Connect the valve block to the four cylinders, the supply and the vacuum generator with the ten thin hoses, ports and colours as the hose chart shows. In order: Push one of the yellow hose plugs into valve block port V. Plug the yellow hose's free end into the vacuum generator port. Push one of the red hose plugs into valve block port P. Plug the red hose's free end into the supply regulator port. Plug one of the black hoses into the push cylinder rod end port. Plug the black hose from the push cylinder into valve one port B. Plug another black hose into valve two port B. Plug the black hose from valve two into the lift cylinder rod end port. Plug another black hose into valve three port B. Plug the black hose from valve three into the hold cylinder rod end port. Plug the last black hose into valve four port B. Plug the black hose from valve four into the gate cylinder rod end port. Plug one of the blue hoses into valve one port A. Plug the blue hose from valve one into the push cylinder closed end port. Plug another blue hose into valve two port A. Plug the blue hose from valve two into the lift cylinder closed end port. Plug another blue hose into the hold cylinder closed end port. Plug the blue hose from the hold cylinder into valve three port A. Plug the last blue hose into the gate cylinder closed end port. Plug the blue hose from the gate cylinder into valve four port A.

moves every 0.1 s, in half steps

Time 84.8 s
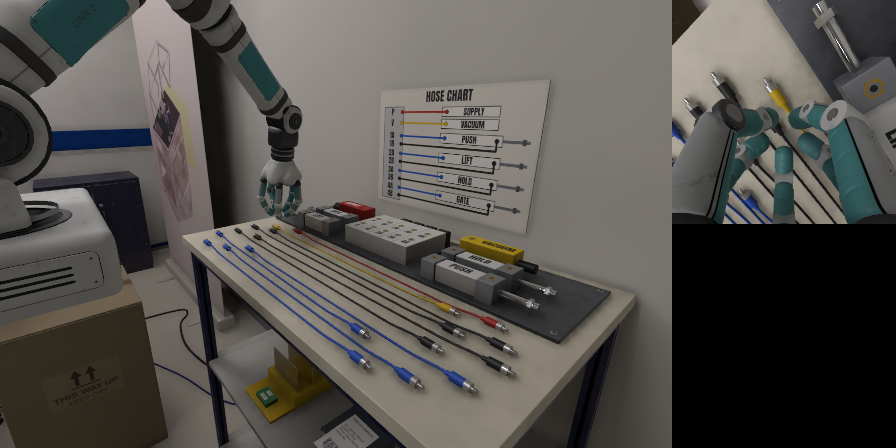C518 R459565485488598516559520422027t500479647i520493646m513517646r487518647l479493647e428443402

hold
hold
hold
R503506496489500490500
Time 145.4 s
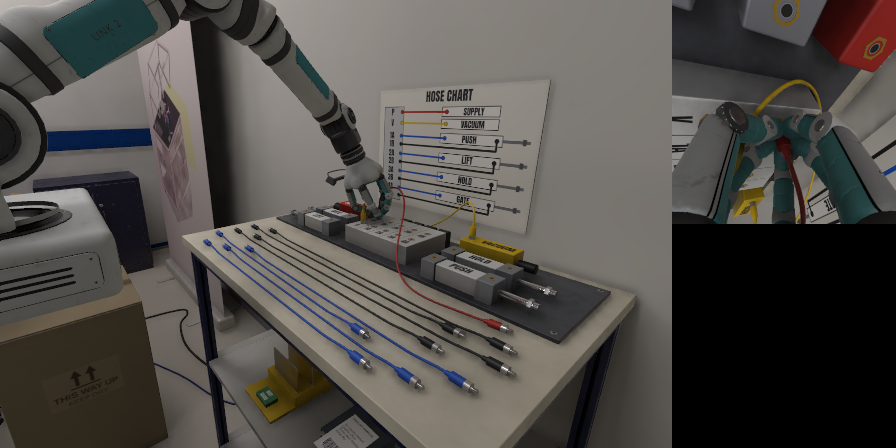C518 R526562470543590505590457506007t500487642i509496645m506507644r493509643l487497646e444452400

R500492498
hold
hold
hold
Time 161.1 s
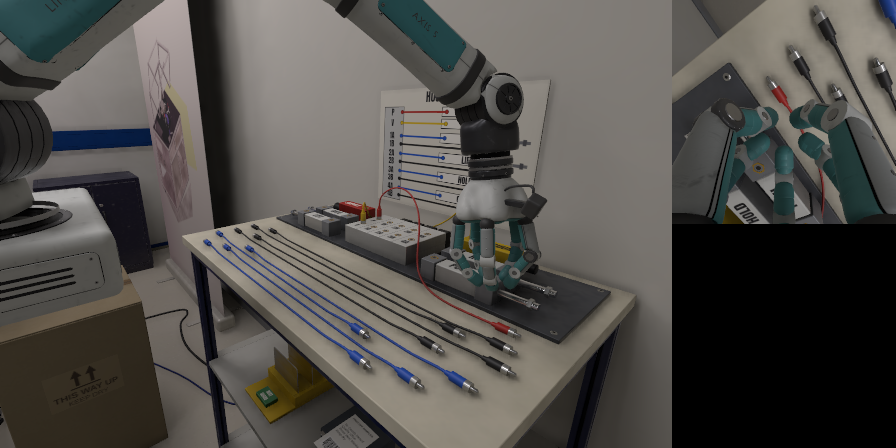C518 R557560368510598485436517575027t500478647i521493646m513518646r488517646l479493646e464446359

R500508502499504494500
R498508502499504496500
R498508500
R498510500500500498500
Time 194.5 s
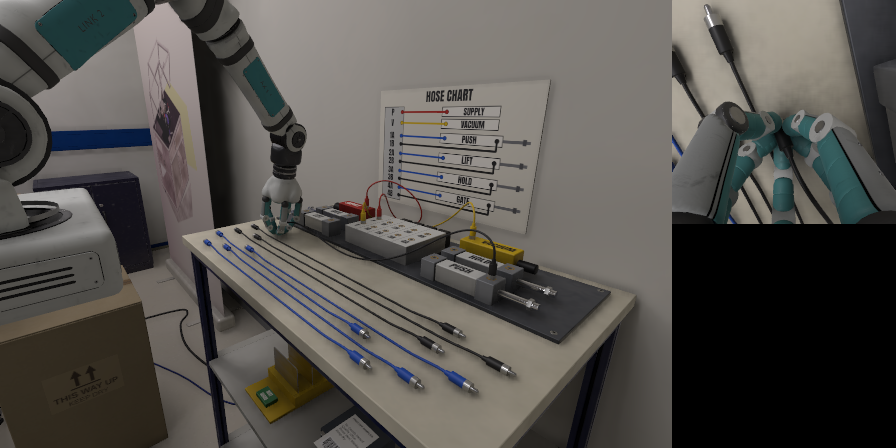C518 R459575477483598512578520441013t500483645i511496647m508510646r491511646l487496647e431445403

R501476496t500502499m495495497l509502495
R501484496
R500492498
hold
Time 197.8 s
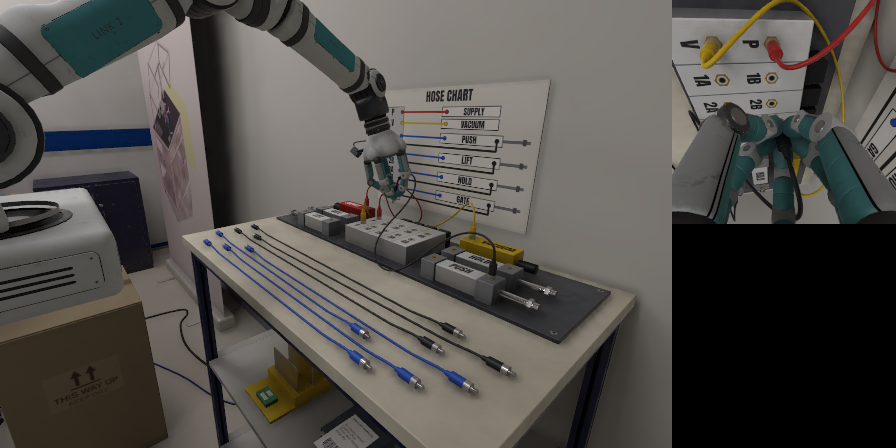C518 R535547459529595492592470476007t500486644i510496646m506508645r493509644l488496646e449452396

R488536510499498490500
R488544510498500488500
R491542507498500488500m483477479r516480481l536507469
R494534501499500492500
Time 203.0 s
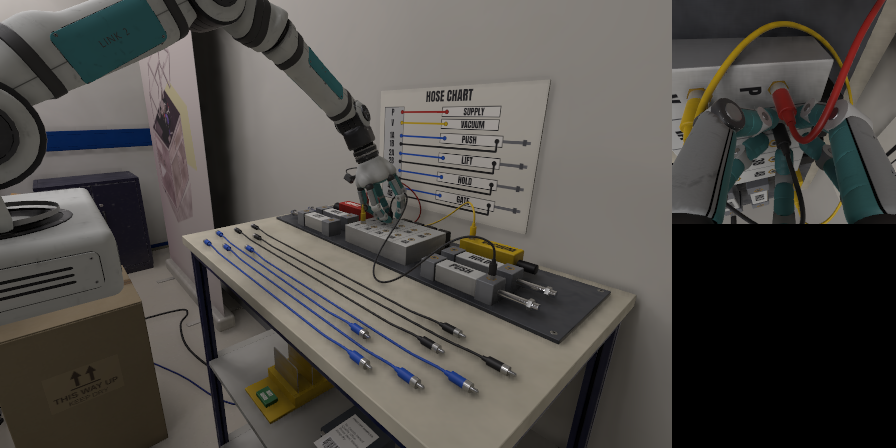C518 R533562462539592491589460477028t500478647i521493646m513518646r487518646l478493647e448455401

R499444496500498500500
R499412496502494500500t500499500
R499398490502486502500t500503499
R501396466501468508500
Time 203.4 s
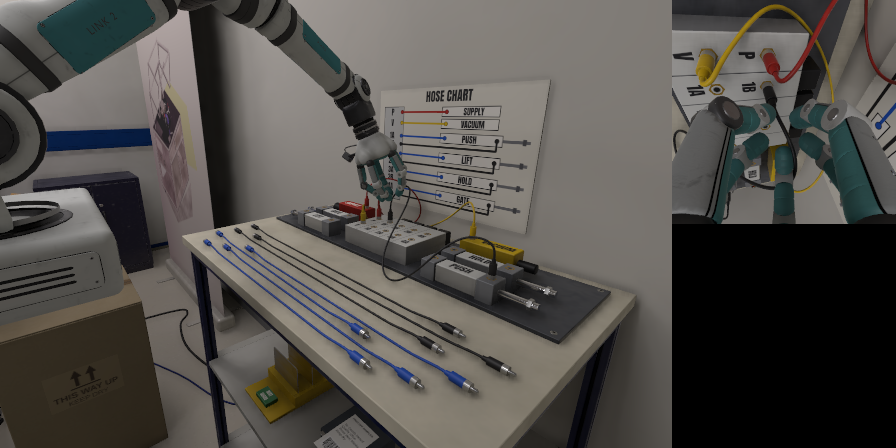C518 R532545462539592494590461482030t500475648i521493646m513518646r487518646l479493647e444447396

R503408438500450514500t500503499
R506444416498442514500
R507484406498442516500
R507506408496440516500
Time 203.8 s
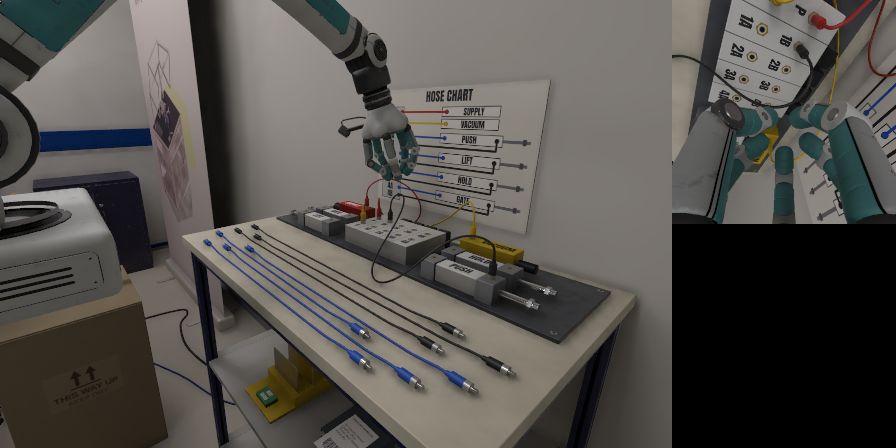C518 R533533446529596508593470520028t500478647i521493646m513518646r487518646l479493647e441435381

R507512410494438513500
R506514412492438513500
R505516410488434514500
R505516408486430514500
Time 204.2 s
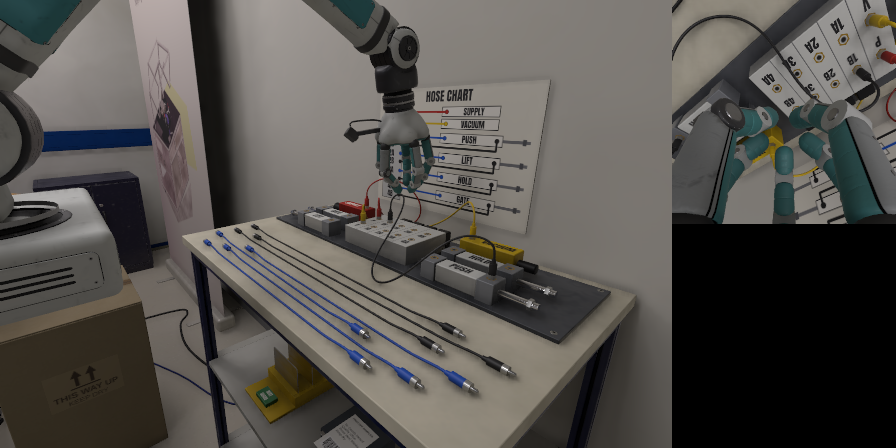C518 R534536426513598512575482564028t500478647i521493646m513518646r487518646l479493647e445433372

R507518408484428512500
R507518410484428510500
R505516410483428506500
R503516409481428503500
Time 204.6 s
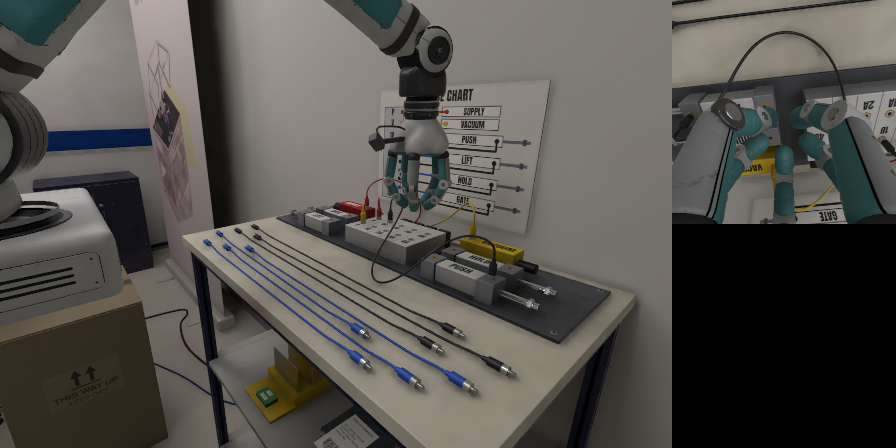C518 R535540406502600504531496595028t500478647i521493646m513518646r487518646l479493647e449435367

R503516408482430501500
R504520404482430499500
R502522397480430497500
R502530397480432495500
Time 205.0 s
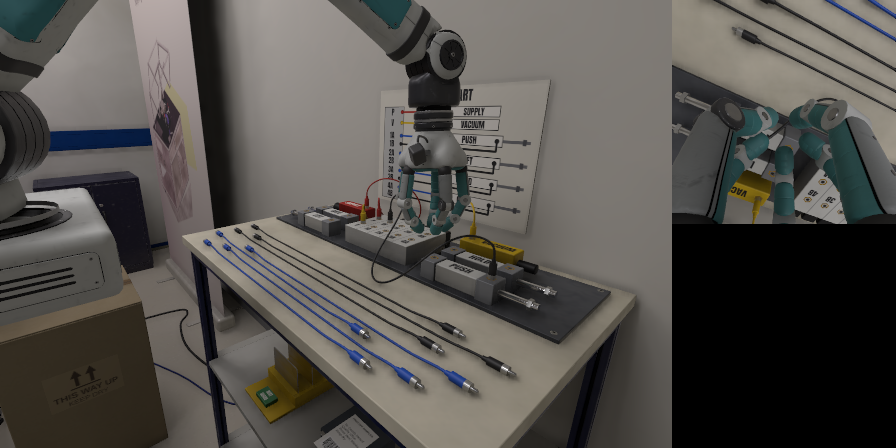C518 R536545385503600491478509597028t500478647i521493646m513518646r487518646l479493647e449434362

R503546409485440494500
R502558432489452494500
R500564460491466495500
R499562482495478495500
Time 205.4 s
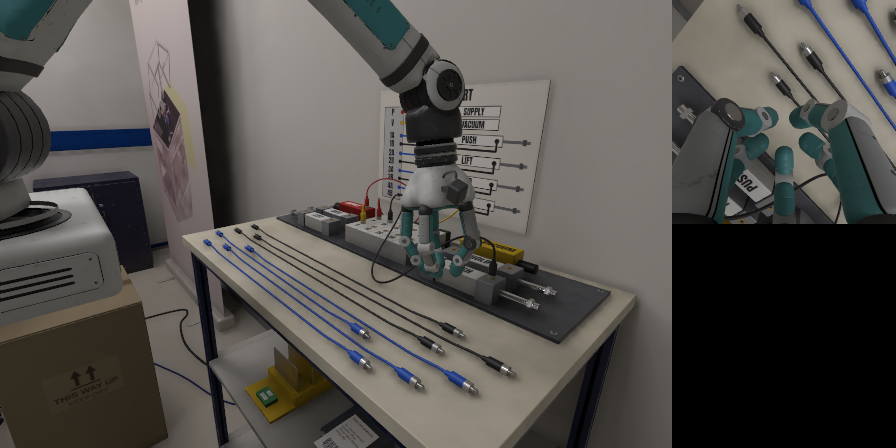C518 R537557369511598485444519581028t500478647i521493646m513518646r487518646l479493647e451434359

R499552494496488497500
R498534498
R498516500
R498502500
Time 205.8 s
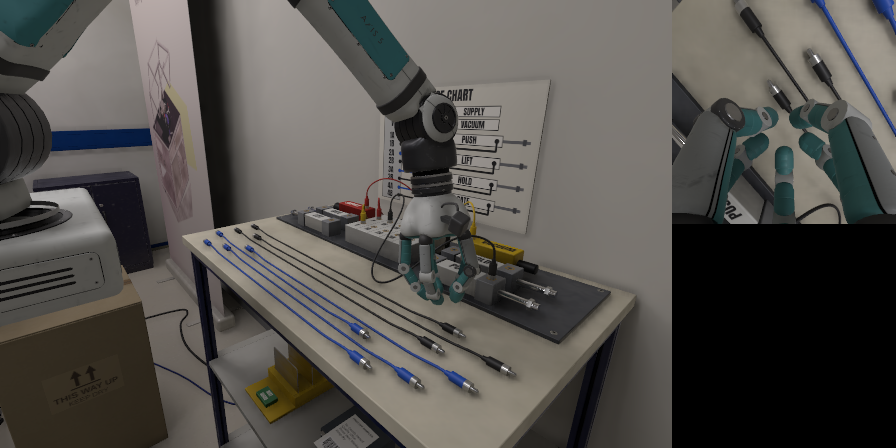C518 R538565368513598484440521577028t500478647i521493646m513518646r487518646l479493647e455437360

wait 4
R498498500
hold
hold
R501510490
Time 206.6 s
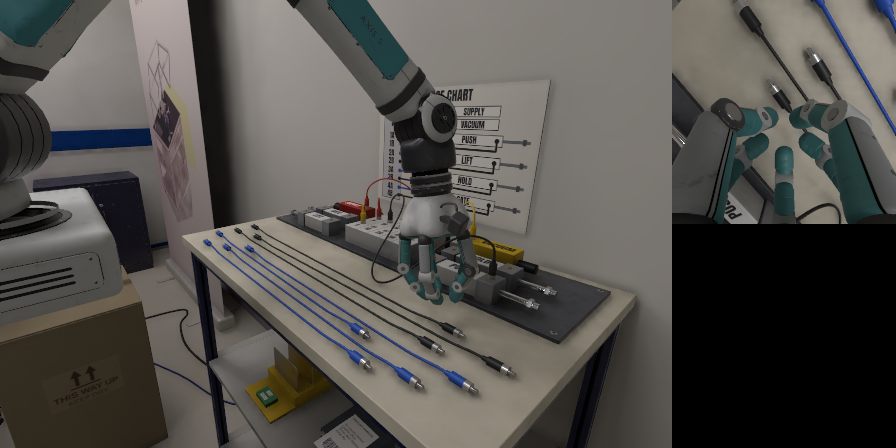C518 R537565368513598484440521578028t500478647i521493646m513518646r487518646l479493647e455437360

R505522479502498500500
R507528477
R506530483
R501530490500498500500
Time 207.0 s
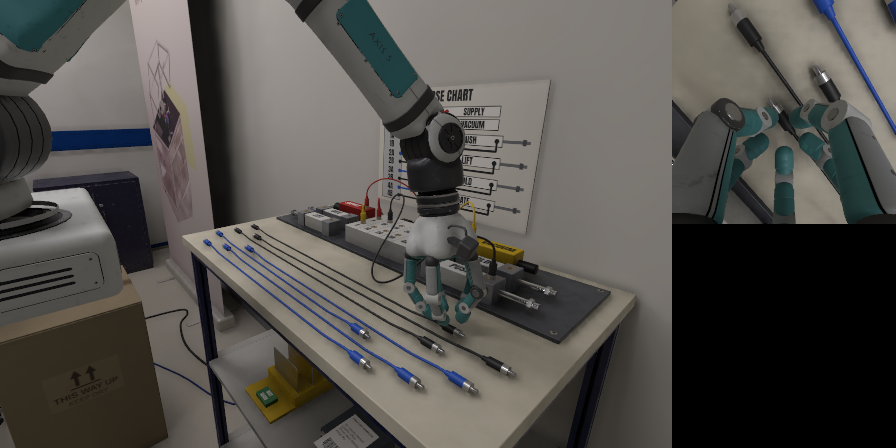C518 R539572364512598485439520577028t500478647i521493646m513518646r487518646l479493647e458440359

R499524496
R498516498
R498510500
R498504500
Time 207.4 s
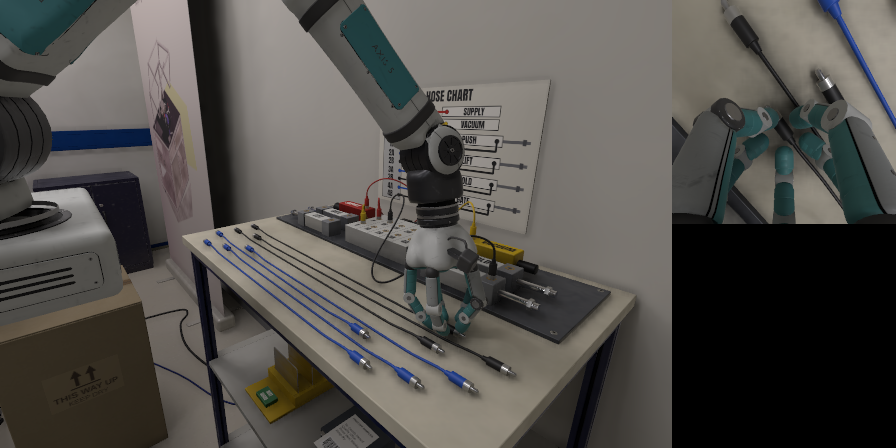C518 R539575364513598485439520577028t500478646i521493646m513518646r487518646l479493647e460442359

hold
R500504498
R501504494
R501502492
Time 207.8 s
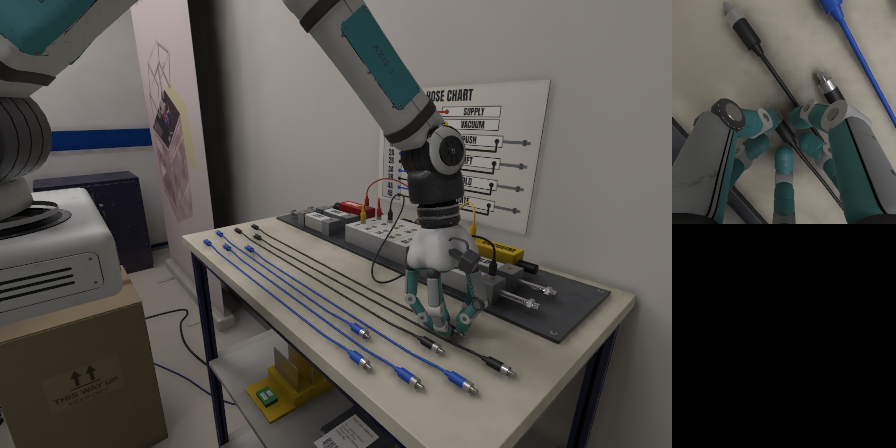C518 R540576364513598484439520577027t500480646i521493646m513518646r487518646l479493647e461442359

R503502492t500500501i499500500m499499500r500499500l501501500
R503502494t500503501i496501500m497496500r502496500l505502500
R501502496t500503501
R499502496t500504501i496502500m497496500r503496500l505501500
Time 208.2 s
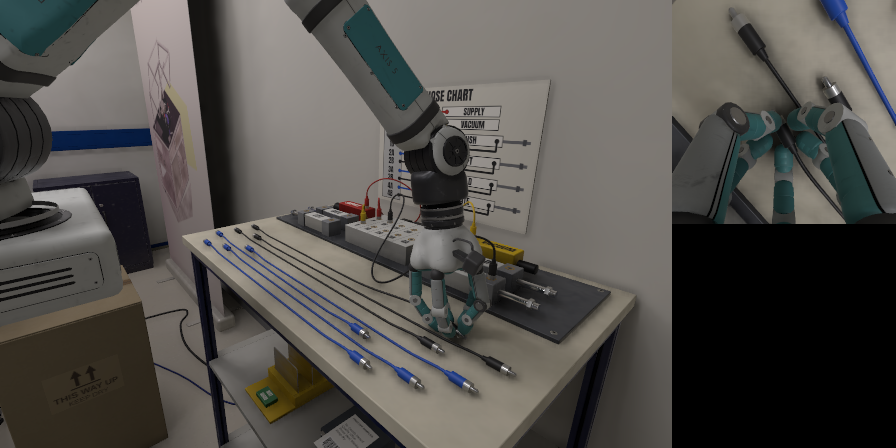C518 R541576363513598485439520577021t500483646i518494647m512516647r488515647l482495647e461443358

Rt500504500i495502500m499500500r501500500l505501500
R499504496t500505500m500500499r500500499l505502500
R499504496t500506500i495502500r500500499l505502500
Rt500506500i495502500l505502500
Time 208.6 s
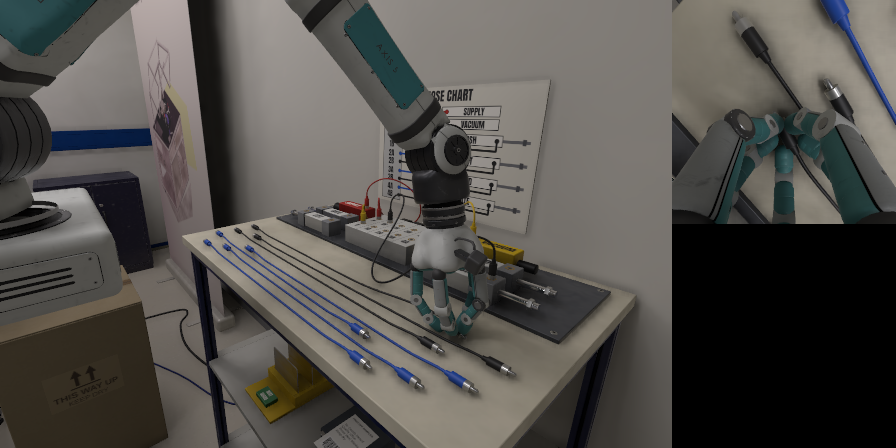C518 R541575362513598484439520577021t500486647i513496647m512517647r488517647l487496647e461443358

R496502497t500506499i495502499l506502499
R494498497t500507499i494501499l506502499
R496494497t500507499i494501501l507502502
R496484497t500506499i493501502l507501502
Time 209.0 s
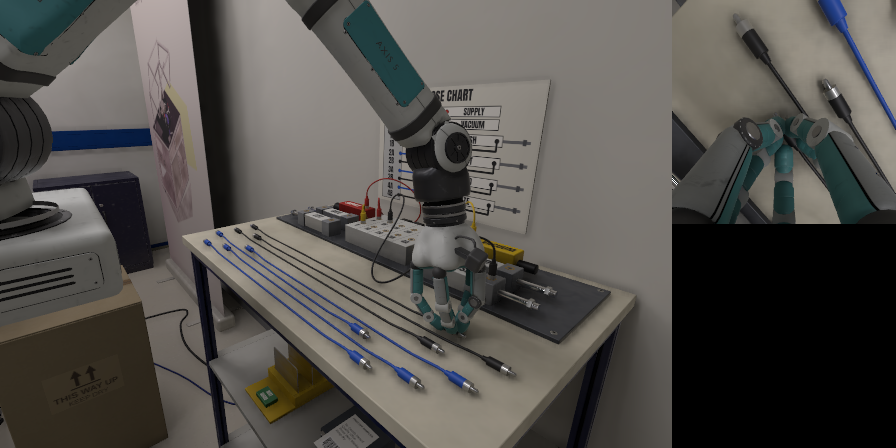C518 R541574362513598485439520577017t500490649i510499649m512516646r488516647l491499651e461442358

R496478499t500505497i492501499m498498499r502497499l508500498
R498484500t500509495i490501493m495493497r505493497l513502494
Rt500510494i489501491m494492496r506492496l513501493
Rt500509495
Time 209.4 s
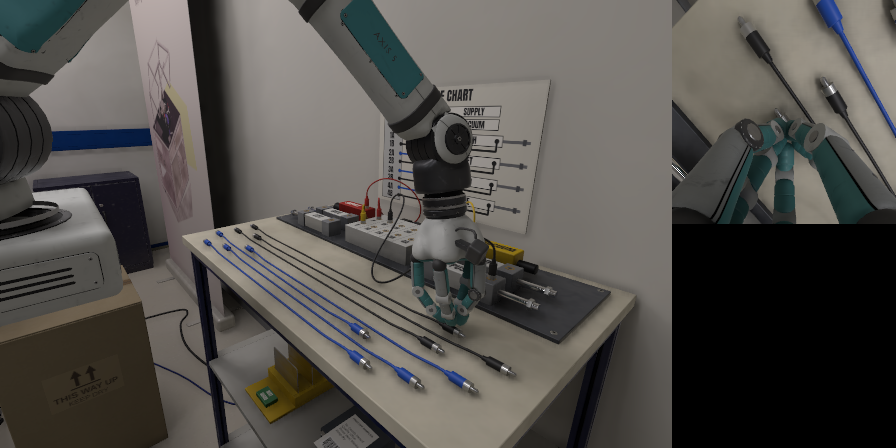C518 R541572362513598485439520577009t500492648i508501648m508512645r492513645l494501649e459441357

R498498498i491500494
hold
hold
R490486515t500506496i492500495m499496498r502496497l509499495
R482474530t500498498i501497498m501500500r499499499l499497498
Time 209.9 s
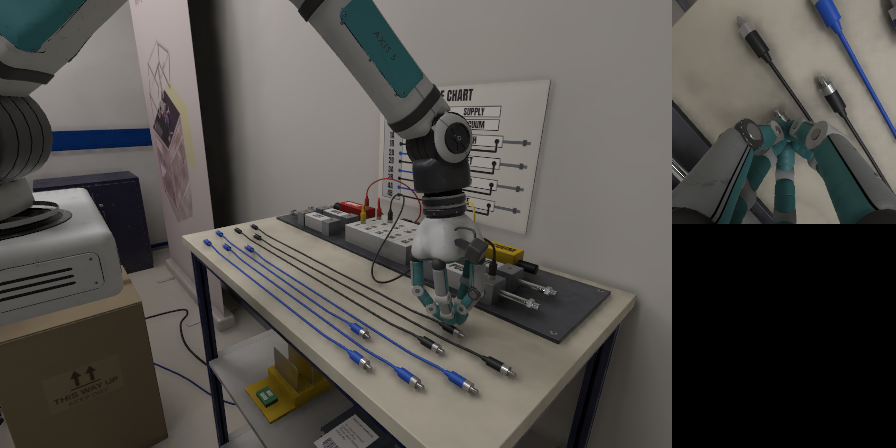C518 R540571363513598485439520577009t500492647i508500647m508512645r492513645l494501649e458440358

R479470531t500489499i510495499m504504501r496503501l488494498
R482476526t500487499i513494500m505505502r495505502l483493500
R490486515l488495499
R497496504500500500500
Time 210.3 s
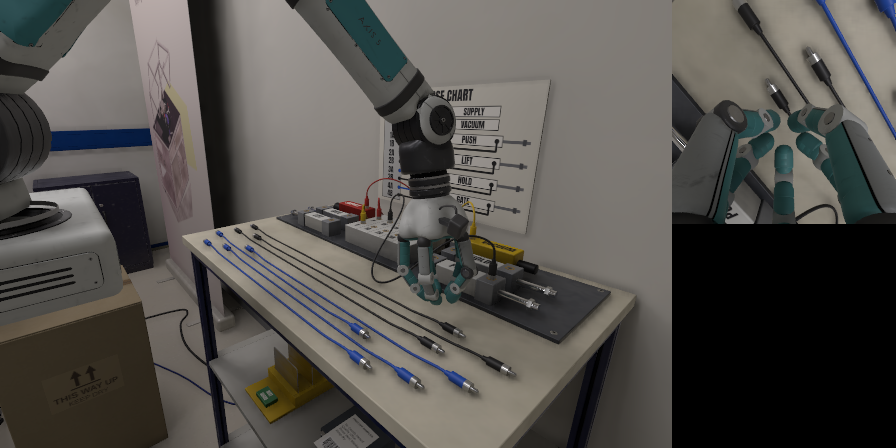C518 R537566369513598485439520577025t500479646i519495646m512517646r488517646l481495648e454437360

Ri502499500
Ri500499500
R498500498l500499500
R504506488500502500500
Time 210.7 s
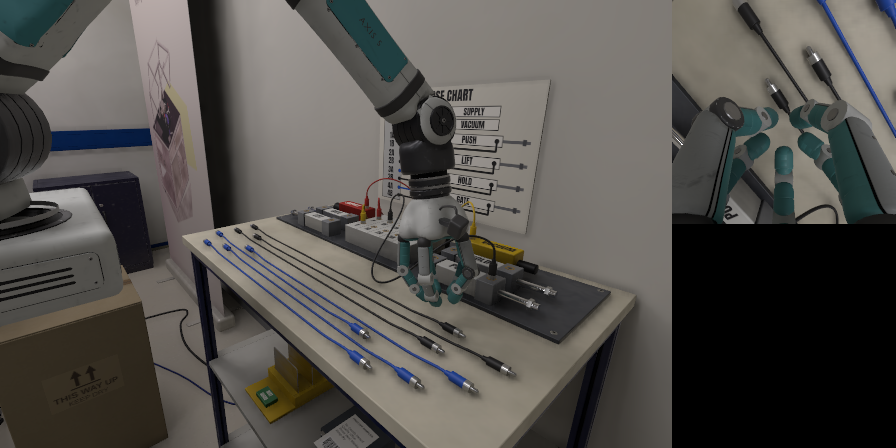C518 R537566368513598484439520577027t500478646i521493647m512517647r487518647l479494647e455437360

R509516477500504500500
R510524475498504500500
R507528481498504500500
R503528490
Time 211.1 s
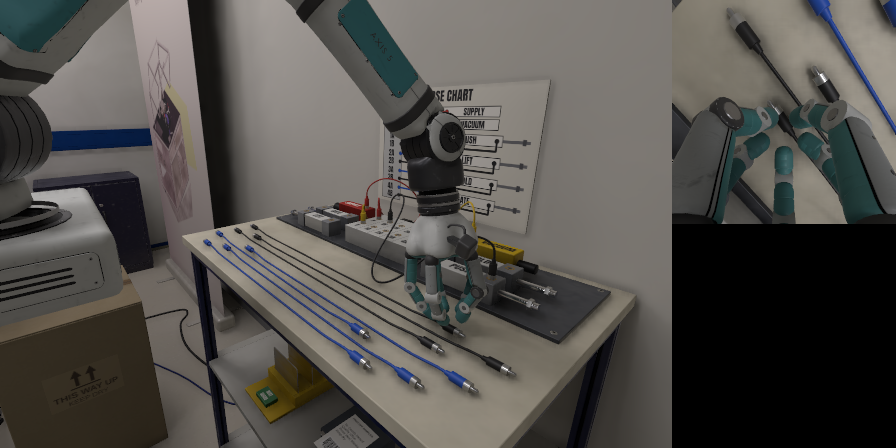C518 R539572364512598483441521578028t500478646i521493647m512517647r487518647l479493647e458440359

R501522496500502498500
R498516500
R498510500
R498504500
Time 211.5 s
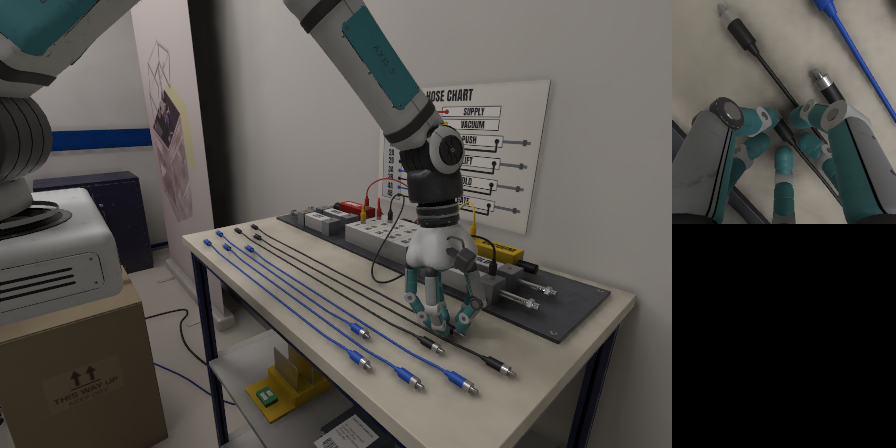C518 R539576364513598483442521579027t500478646i521493647m512517647r487518647l479493647e460442359

R498502498t500500501
R501500496
R503500494
R503502492
R503502492
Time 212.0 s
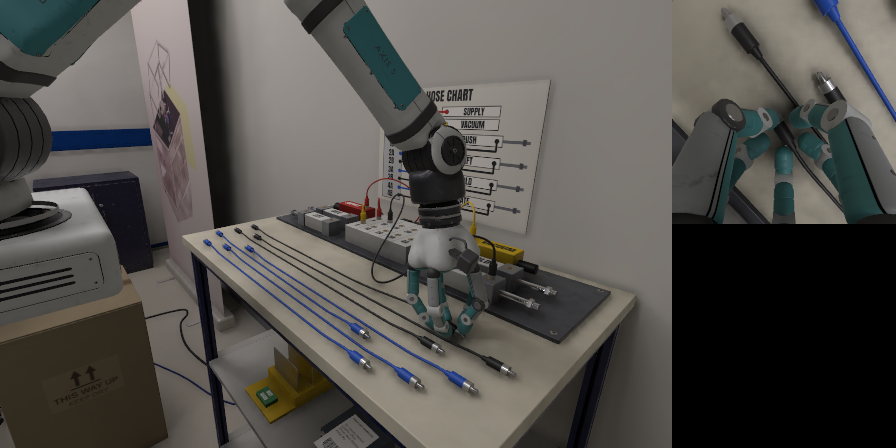C518 R540576363513598483442521579027t500479646i521493647m512517647r487518647l479493647e461443359

hold
R498500498
hold
hold
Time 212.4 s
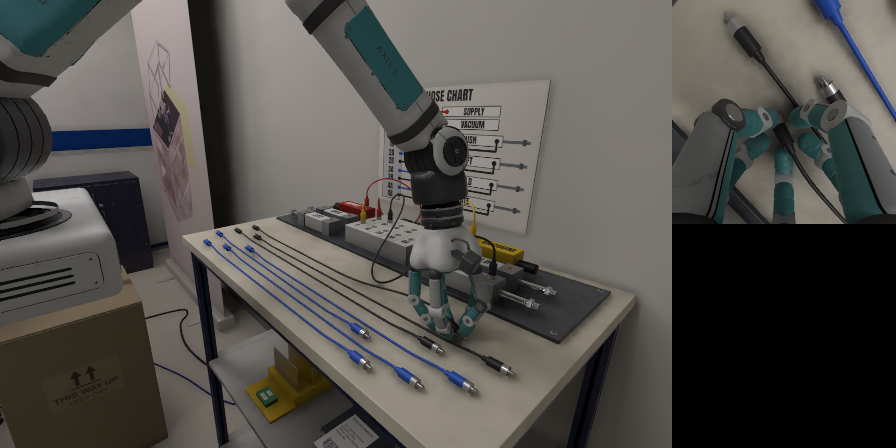C518 R540576363513598483442521579027t500479647i521493647m512517647r487518647l479493647e461443359

hold
R498500498i498501500m499498500r501498500l503501500
Ri495502500m497496500r503496500l505502500
R501500496m497496500r503496500l505502500
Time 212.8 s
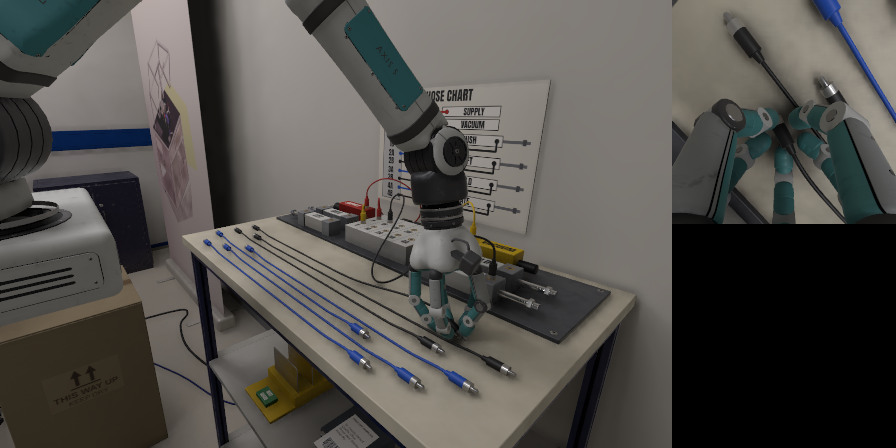C518 R540576362513598483442521579026t500479647i520494647m512517647r487517647l481494647e461443358

Ri495502500m497495500r503496500l506502500
R501498496i495502500m497495500r504495500l506502500
Ri495502500m496495500l506502500
Ri494502500m499500499r500500499
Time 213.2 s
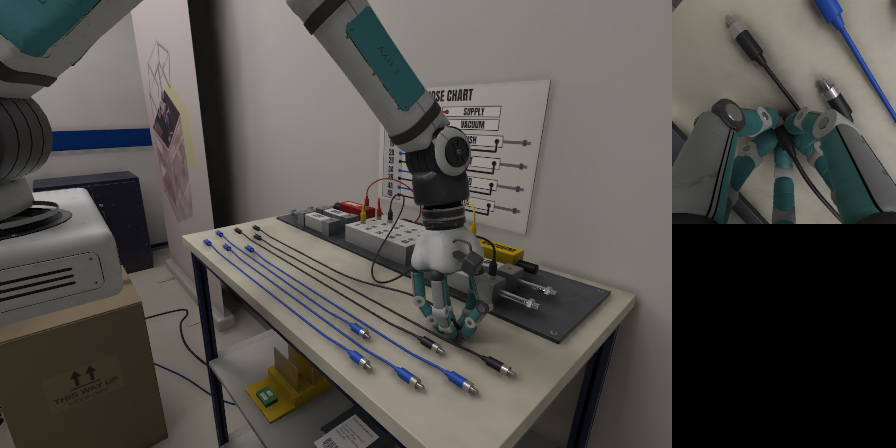C518 R541576362513598483442521579019t500478647i514496647m509512648r491512648l487496648e461443358

R498496498t500502499i498500499m497497498r502497498l504501498
R498492498t500506498i494502496m495493496r505493496l508502495
R498486498t500507497i492502494m493491494r507491495l510503493
R498480500t500505498l510503494
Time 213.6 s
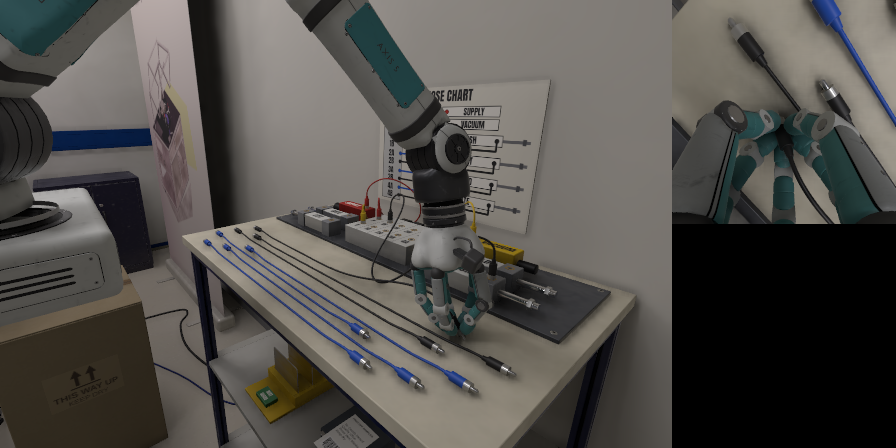C518 R541574362513598483442521579011t500482646i513496647m507509646r493509646l488496647e461442358

R498476500m495494496r504495497l509503495
R500484500m496495497
Rr503496497
R498498500
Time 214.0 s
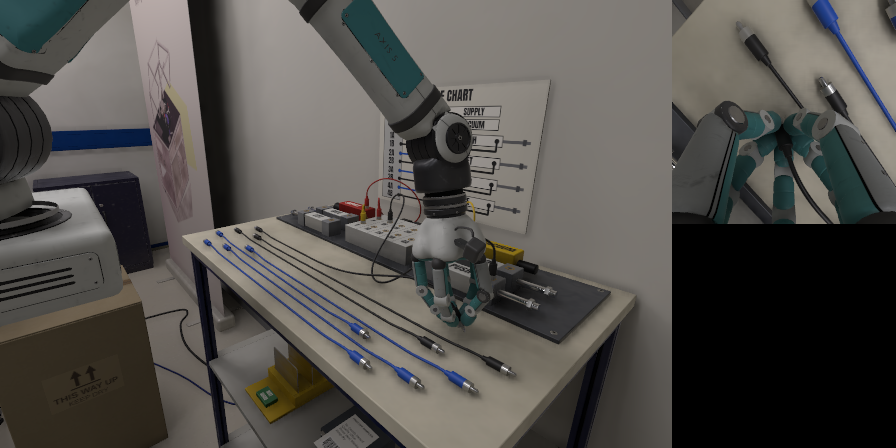C518 R541571362513598483442521579011t500482646i513496646m507509646r493509646l488496647e459441358

hold
hold
hold
R495486503t500508495i483505490m492488491r508489492l518506489
R490472511t500516490i473508480m485479482r514480483l528509479
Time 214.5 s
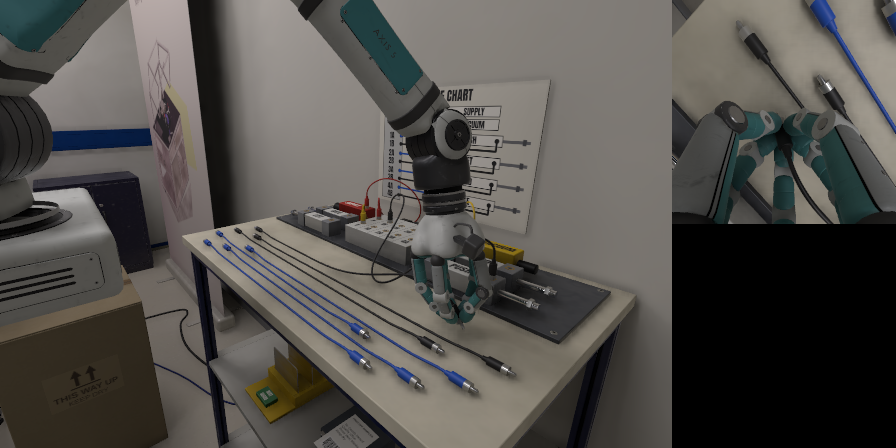C518 R540570363513598483442521579009t500483645i512496646m506508645r494508645l489496647e459440358

R483452520502504500500t500521486i467510472m482474475r518475476l534511471
R480438529504508503500r517476477
R478426543505514505500m483476477
R479422560509524505500l532511472
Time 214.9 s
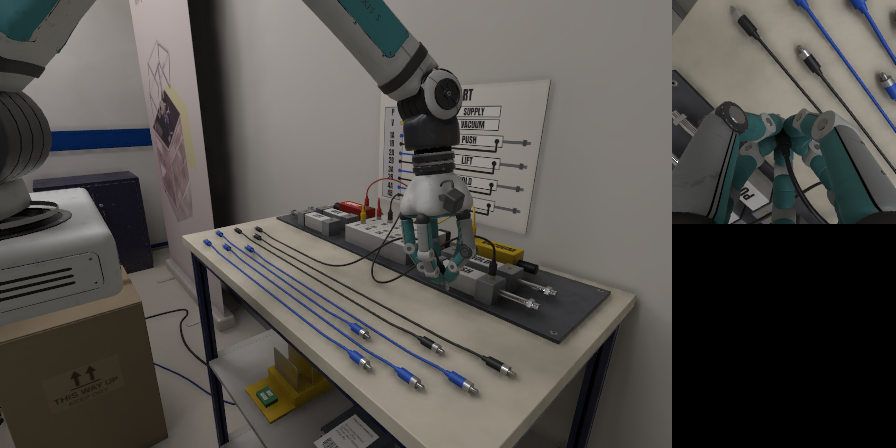C518 R536556371509598485449517584006t500484644i512496646m506506645r495506644l490496646e451434359

R487428577511532506500
R494442588513534508500r516477478
R502456597517538508500
R508468602517542506500
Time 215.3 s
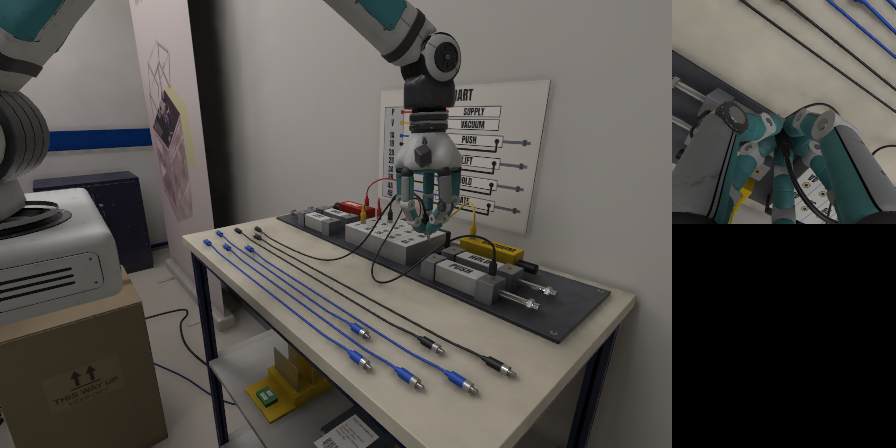C518 R535544391502600495474506596006t500484644i512496646m506506645r495506644l490496646e449433363

R508474602520542505500
R508476602520544503500
R508474600520544501500t500519488i468509474l533510472
R510474602520544499500
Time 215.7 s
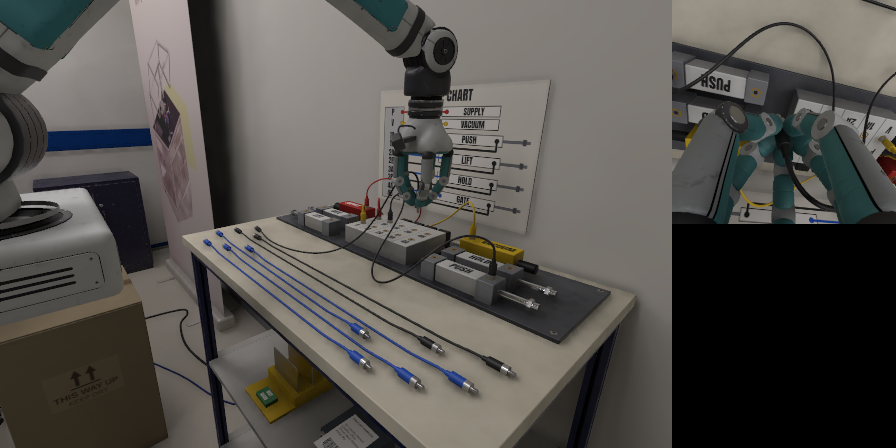C518 R537539415501600508507492599006t500484644i512496646m506506645r495506644l490496646e451437369

R510474602521544497500
R508476602521542495500
R508476602519538495500
R508480602515534494500
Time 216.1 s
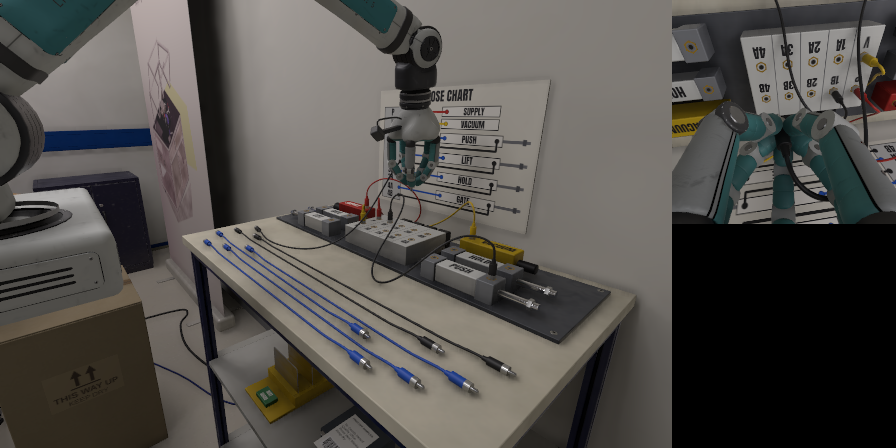C518 R539534436507598519534479592006t500484644i512496646m506506645r495506644l490496646e451439376

R508496598513530494500t500520487i468511474m481476475r518477476l532511472
R506516586511526493500
R504540555509518495500
R502554527507510497500
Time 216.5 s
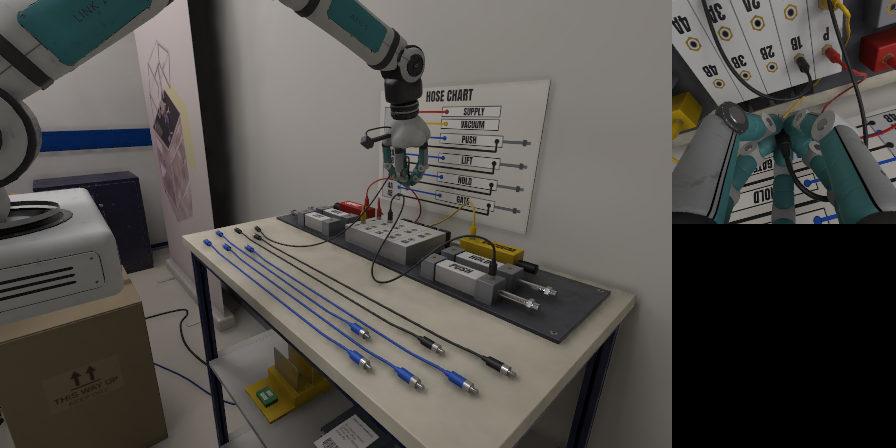C518 R541539455516596524550471581006t500484644i512496646m506507645r495506644l490496646e452445384

R501552506
R500540498
R499520496
hold
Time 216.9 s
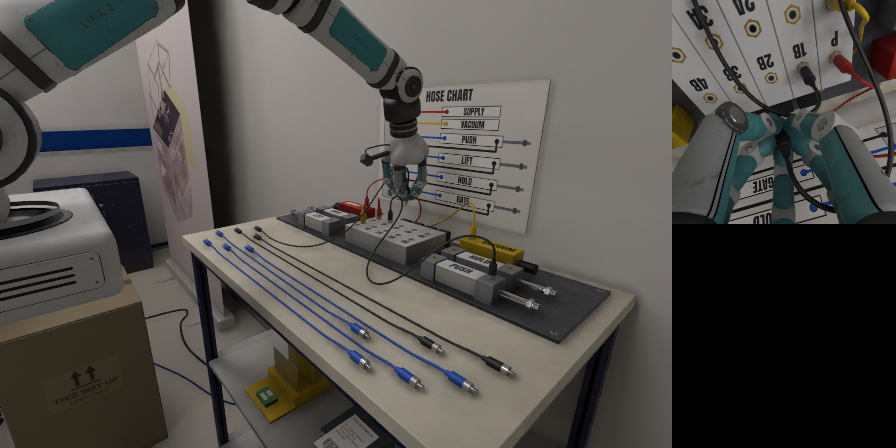C518 R541547456516595525551470581006t500484644i512496646m506507645r495506644l490496646e454448385

R498498498
hold
R498502498
R493516495502500498500
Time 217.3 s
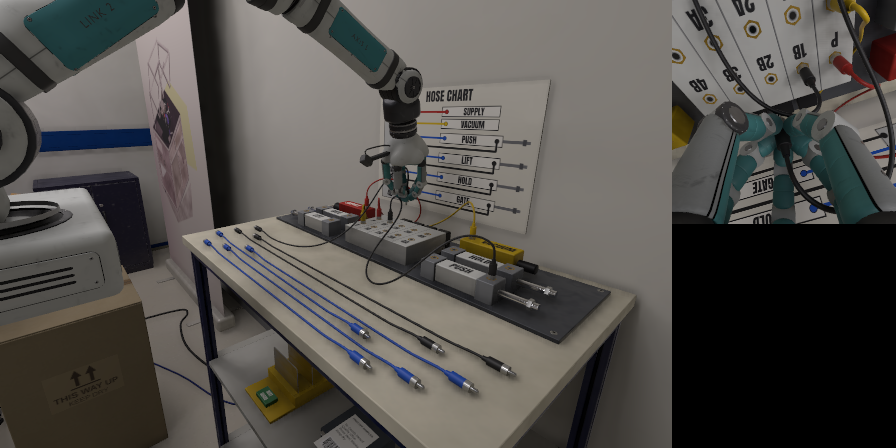C518 R541548456516595526551470581006t500484644i512496646m506507645r495506644l490496646e454448385

R487534492503502496500
R487544492503502496500
R489544494503500496500
R492536497502500498500
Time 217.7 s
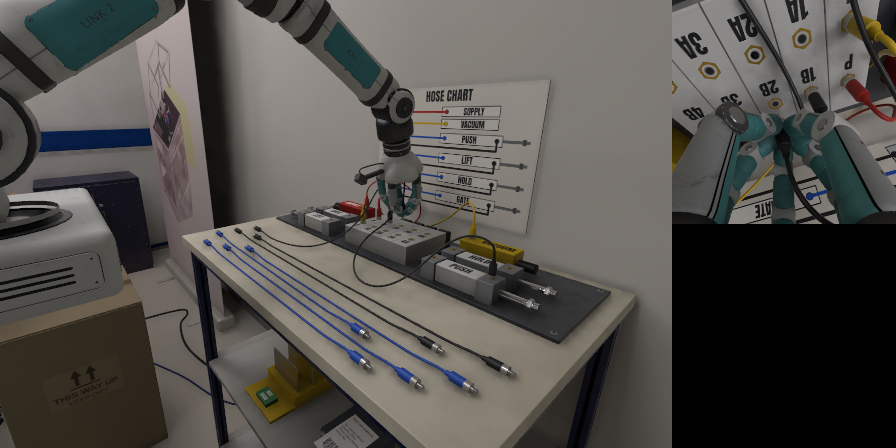C518 R539557455519594527551467580006t500484644i512496646m506507645r495506644l490496646e454448386

R496524497
R498512498
hold
hold
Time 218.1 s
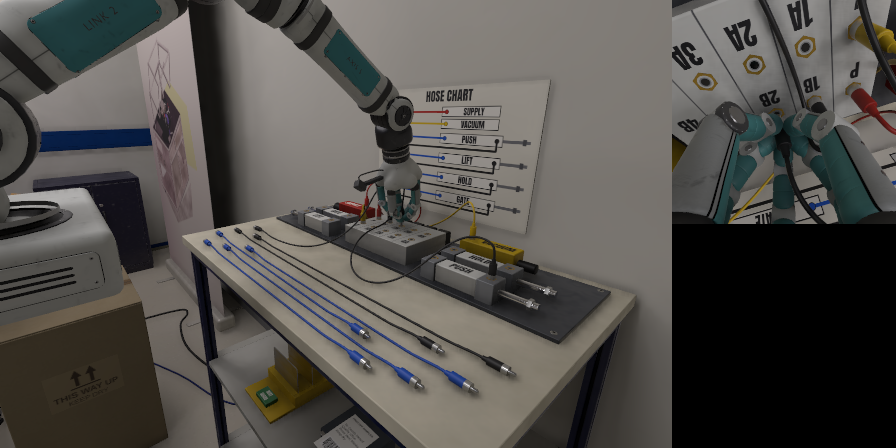C518 R539560455519594527551467579006t500484644i512496646m506507645r495506644l490496646e455449386

hold
R500502498
R500508498
R498512498
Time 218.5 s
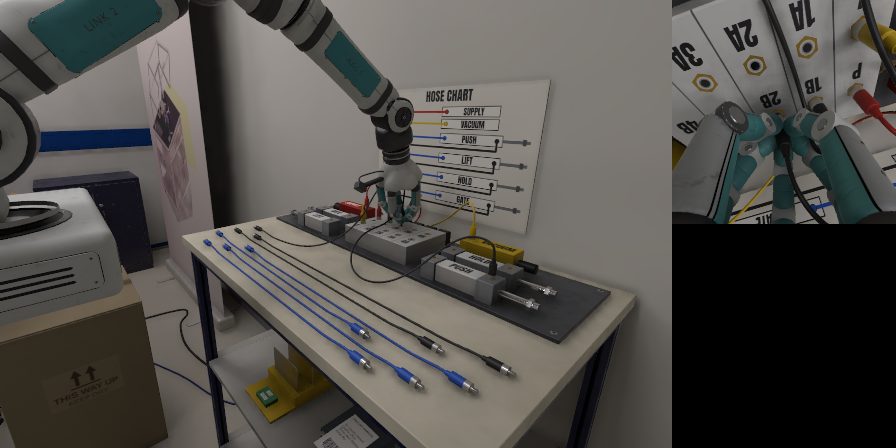C518 R539560455519594527551467579006t500484644i512496646m506507645r495506644l489496646e455450386

R498514498
R498516498
R498520498
R498524498
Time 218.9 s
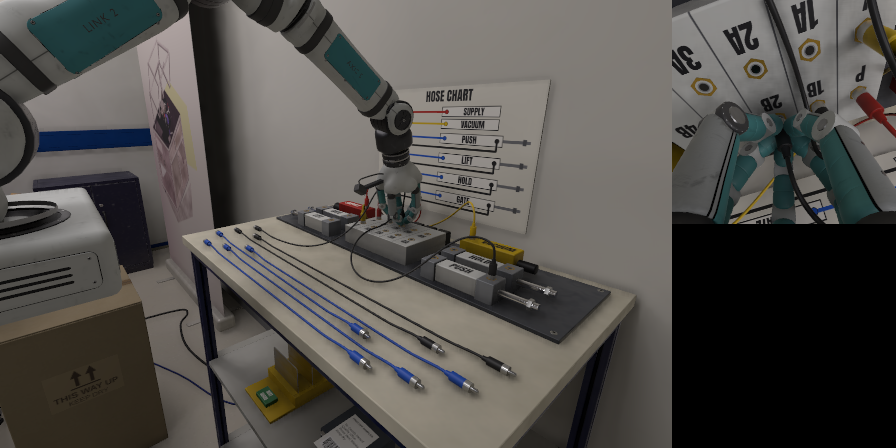C518 R539562455519594528551466579006t500484644i512497646m506507645r495507644l490497646e456450387

R498526498
R496526497
R498522498
R498524500
